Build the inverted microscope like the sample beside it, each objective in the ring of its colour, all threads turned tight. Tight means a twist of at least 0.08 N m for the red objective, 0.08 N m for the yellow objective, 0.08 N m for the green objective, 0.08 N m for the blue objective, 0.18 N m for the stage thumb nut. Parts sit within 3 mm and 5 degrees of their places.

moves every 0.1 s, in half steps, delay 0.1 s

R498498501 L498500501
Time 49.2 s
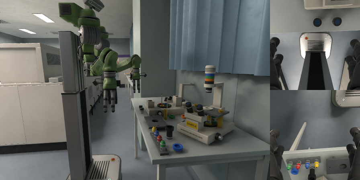C510 R466552431500600500496500600126t518426647i518574647m482574647r482426647e425506494 L501552549500600500504500400126t518574647i518426647m482426647r482574647e435506584

R498494501 L498494501
R498482501e500484500 L498482501e500484500
R498472501e498472501 L499472503e500472500
R498472501e500472500 L499472503e500472500
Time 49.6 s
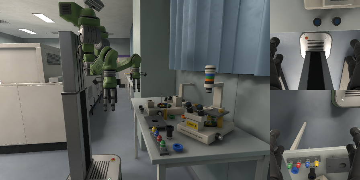C510 R467550431500600500496500600126t518426647i518574647m482574647r482426647e425505494 L501550549500600500504500400126t518574647i518426647m482426647r482574647e435505584

R497486503e498486501 Le500484500
L498496501
hold
L498498501
hold
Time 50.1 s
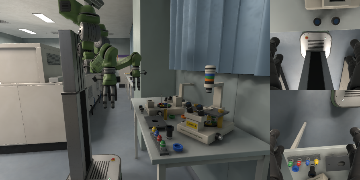C510 R466548431500600500496500600126t518426647i518574647m482574647r482426647e425501494 L501548549500600500504500400126t518574647i518426647m482426647r482574647e435501584

hold
B502496497
B506489492
B512479485
B517470479
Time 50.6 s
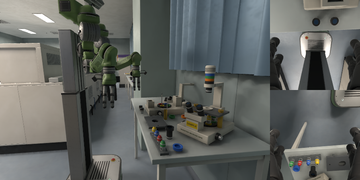C510 R466547430500600500497500600126t518426647i518574647m482574647r482426647e425501492 L502547547500600500503500400126t518574647i518426647m482426647r482574647e436501582

B521462473
B524455469
B527449465
R499500498 B530444461
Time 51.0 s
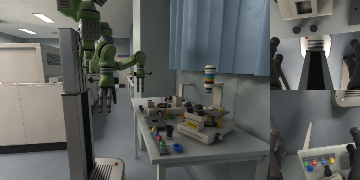C510 R467547410500600500505500600126t518426647i518574647m482574647r482426647e431501475 L511547524500600500495500400126t518574647i518426647m482426647r482574647e448501565

B531441458
B532439456
B533438456
B532439457
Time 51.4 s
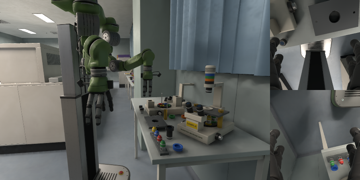C510 R464547379500600500517500599126t518426647i518574647m482574647r482426647e436501448 L522548487500600500483500401126t518574647i518426647m482426647r482574647e464501535

B531440458
B530444460
B528449464
B524455469
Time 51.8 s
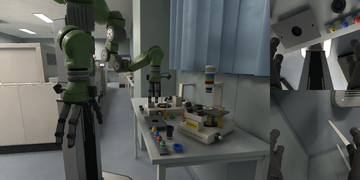C510 R457548347500600500529500596126t518426647i518574647m482574647r482426647e438501420 L528548447500600500471500404126t518574647i518426647m482426647r482574647e476501503

B520462473
B516471479
B512479485
B507488491
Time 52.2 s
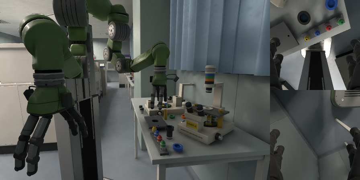C510 R451548328500600500536500593126t518426647i518574647m482574647r482426647e437501402 L529548423500600501464500407126t518574647i518426647m482426647r482574647e482501481

hold
hold
hold
hold
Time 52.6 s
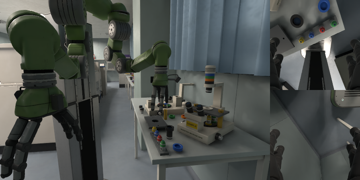C510 R449548324500600500538500592126t518426647i518574647m482574647r482426647e437501398 L529547417500600500462500408126t518574647i518426647m482426647r482574647e483501477

hold
hold
hold
hold
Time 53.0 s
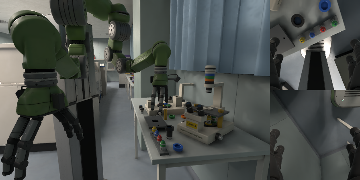C510 R449547324500600500538500592126t518426647i518574647m482574647r482426647e437501398 L529547417500600500462500408126t518574647i518426647m482426647r482574647e483501476

hold
hold
L499514492500480500500t500495500i500505500m500505500r500495500
L499532479500456500500t500490500i500510500m500510500r500490500
